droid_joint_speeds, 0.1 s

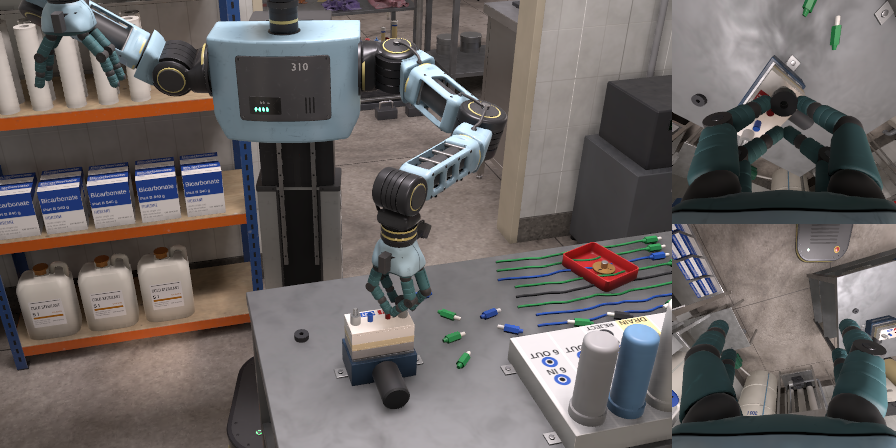R joints 167 58 -130 96 -51 115 123, 363 -331 489, 0 0 -100, 0 100 0, 112, tips 19 -66 131, 19 66 131, -19 66 131, -19 -66 131. L joints 76 38 -76 76 -102 93 90, 563 225 145, 0 0 -100, 59 81 0, 21, tips 19 19 131, 19 -19 131, -19 -7 127, -19 6 127. Torso joints 771. Base. Camera 1599 171 908, -86 -4 -50, -3 100 -2

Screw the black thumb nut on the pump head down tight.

[0.00, 0.00, 0.00, 0.00, 0.00, 0.00, 0.00, 0.00, 0.000, 0.000, 0.000, 0.000, 0.000, 0.000, 0.000, 0.000, 0.000, 0.000, 0.000, 0.000, 0.02, 0.13, -0.08, 0.29, 0.06, -0.06, -1.98, 0.95, 0.000, -0.012, -0.012, 0.000, 0.011, -0.011, 0.000, 0.014, -0.014, 0.000, -0.014, -0.013, 0.000, 0.000, 0.000, 0.00]
